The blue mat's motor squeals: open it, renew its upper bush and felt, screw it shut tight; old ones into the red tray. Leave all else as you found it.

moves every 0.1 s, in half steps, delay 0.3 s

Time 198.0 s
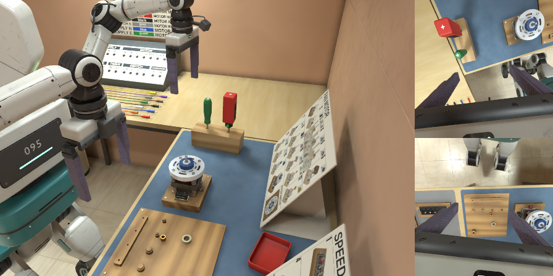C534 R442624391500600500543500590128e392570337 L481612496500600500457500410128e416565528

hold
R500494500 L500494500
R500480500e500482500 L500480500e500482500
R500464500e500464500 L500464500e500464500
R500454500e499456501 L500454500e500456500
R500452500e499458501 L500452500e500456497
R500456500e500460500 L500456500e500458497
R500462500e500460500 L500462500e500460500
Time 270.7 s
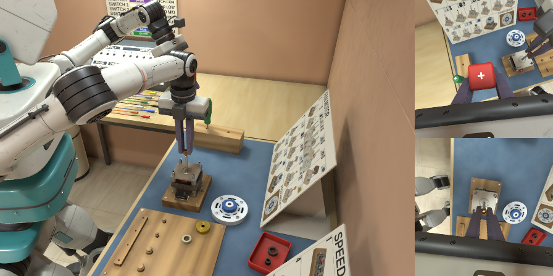C534 R484640440500600500596500473014e448563375 L488615487545587479458500409042e411583553

R500528500
R500540500
R500548500e506512503
R500548500
R500542500
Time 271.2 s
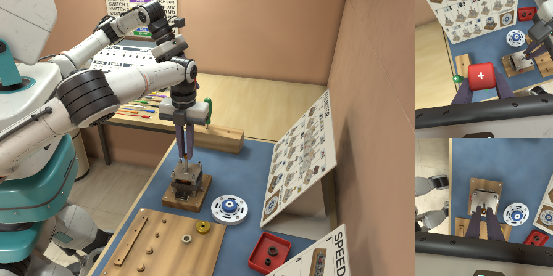C534 R484646440500600500596500473014e449564376 L488615487545587479458500409042e411583553

R500530500
R500518500
hold
hold
hold
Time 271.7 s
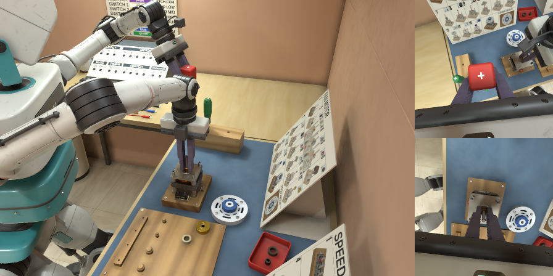C534 R484657440500600500596500473014e451568377 L488615487545587479458500409042e411583553

R500504500500500500528
hold
hold
hold
hold
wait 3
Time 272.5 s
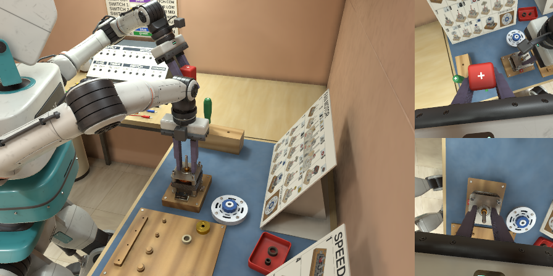C534 R484657440500600500596500473042e451569377 L488615487545587479458500409042e411583553

R499480499
R499460499
R500440500
R501428499
R500444483
R501474462
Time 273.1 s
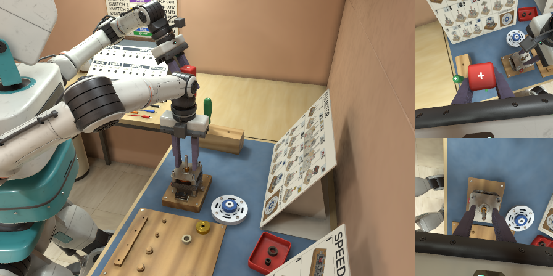C534 R484653440500600500596500473042e450567376 L488615487545587479458500409042e411583553

R503510425e494490436
R505536394e492496410
R503550381e492508401
R502556383e489516404
R502566388
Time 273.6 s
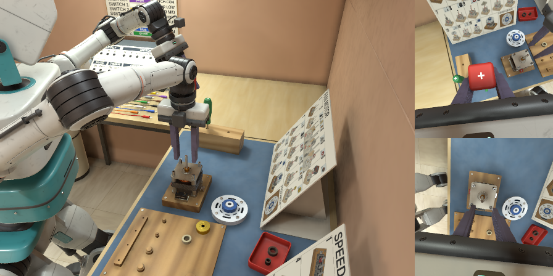C534 R484643431500600500596500473042e447562367 L488615487545587479457500409042e411583553

R501572398e495548415
R501564421e497548434
R502548443e496538455 L500498500
R501524470e498522476
hold
